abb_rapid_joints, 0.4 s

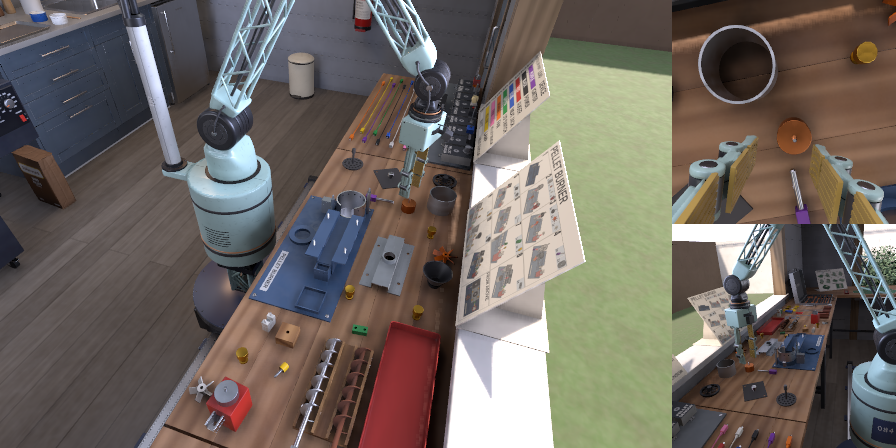R joints 89 24 117 2 39 18, 42 -631 90, 2 1 -100, -95 33 -1, 61. Torso joints 22. Base. Camera -1009 -691 823, 72 20 -66, 30 -95 3
MoveAbsJ [89.4,23.9,117.3,1.5,39.4,18.4], vmax, fine, tool0;
g_MoveTo 60.6;
Set_torso [22.4];
Set_base [0.0,0.0,0.0];

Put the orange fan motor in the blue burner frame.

MoveAbsJ [90.0,24.8,117.1,0.0,38.3,16.1], vmax, fine, tool0;
g_MoveTo 61.1;
Set_base [-0.2,0.0,0.0];
